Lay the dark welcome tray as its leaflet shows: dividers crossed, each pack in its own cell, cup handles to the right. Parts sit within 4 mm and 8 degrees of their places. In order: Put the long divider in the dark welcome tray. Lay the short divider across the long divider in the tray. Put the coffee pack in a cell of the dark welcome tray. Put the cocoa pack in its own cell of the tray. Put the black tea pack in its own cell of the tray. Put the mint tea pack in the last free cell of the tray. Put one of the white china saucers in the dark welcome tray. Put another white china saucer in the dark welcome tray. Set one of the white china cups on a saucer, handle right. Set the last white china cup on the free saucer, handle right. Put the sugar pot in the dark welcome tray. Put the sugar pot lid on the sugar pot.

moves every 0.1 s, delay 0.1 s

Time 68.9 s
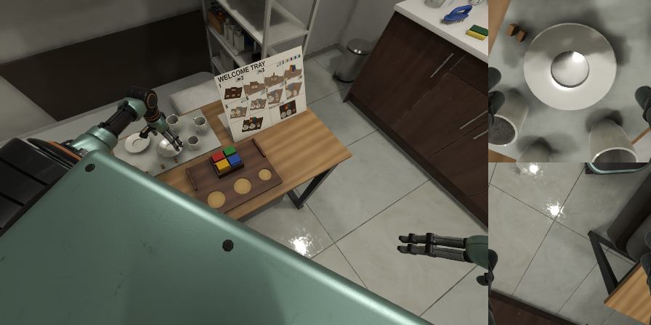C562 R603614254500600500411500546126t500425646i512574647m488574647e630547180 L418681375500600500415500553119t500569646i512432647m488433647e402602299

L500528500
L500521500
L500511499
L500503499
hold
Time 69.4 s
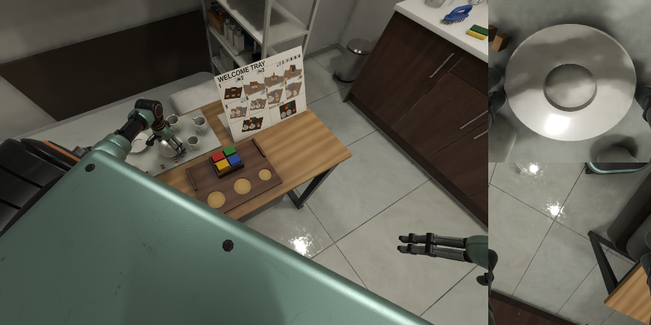C562 R603614254500600500411500546126t500425646i512574647m488574647e630547180 L418692375500600500415500553119t500569646i512432647m488433647e410607300

hold
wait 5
Lt500495500i500505500m500504500
hold
Lm500504500
Lt500498500i500504500m500504500
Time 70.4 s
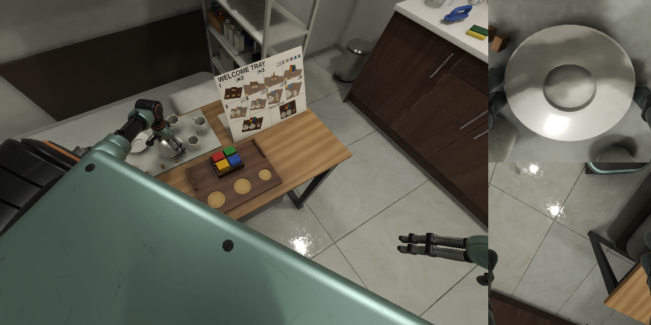C562 R603614254500600500411500546126t500425646i512574647m488574647e630547180 L418692375500600500415500553114t500566646i512435647m488435647e410607300

Lt500498500i500504500m500504500
Lt500498500i500504500m500504500
Lt500500499i500504500m500504500
Lt500502500i500500499m500504500
Li500499500m500499500
Lt500494501i500502500m500501500
Lt500489502i500507502m500505501
Lt500485501i500511501m500510501
L500493499
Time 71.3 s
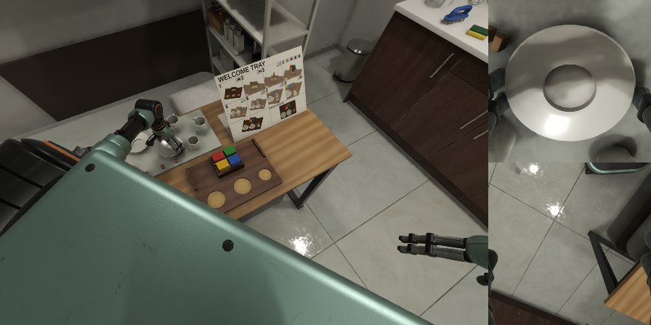C562 R603614254500600500411500546126t500425646i512574647m488574647e630547180 L418692375500600500415500553105t500563646i512441646m488441647e410607300

L500484499i500510501m500510501
L502473497500499500500
L506465491500498500500
L515465482500497500500
L525470471500496500500
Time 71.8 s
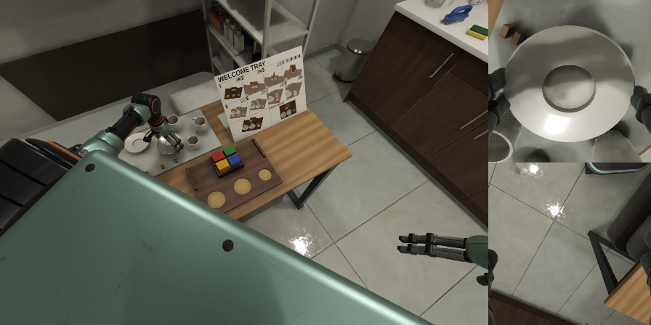C562 R603614254500600500411500546126t500425646i512574647m488574647e630547180 L419682374500600501414500551102t500561645i512442647m488443647e403604298

L532478463500495500500
L535484459499494499500
L536491458499493499500
L536495459499493499500
L537497457500493499500
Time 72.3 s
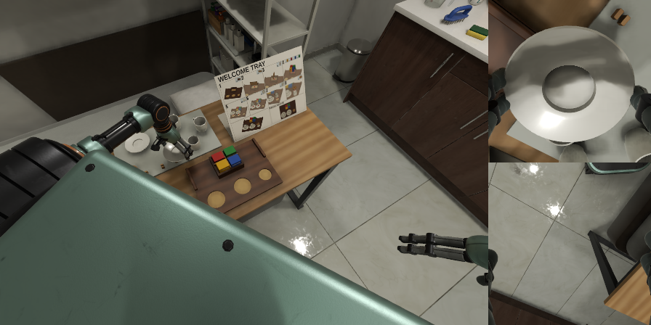C562 R603614254500600500411500546126t500425646i512574647m488574647e630547180 L433672358500600501410500544102t500561645i512442647m488443647e394600289

L537498458500493500500
L536499459500493500500
L536500459499493499500
L536503458499494500500
L536507459500494500500
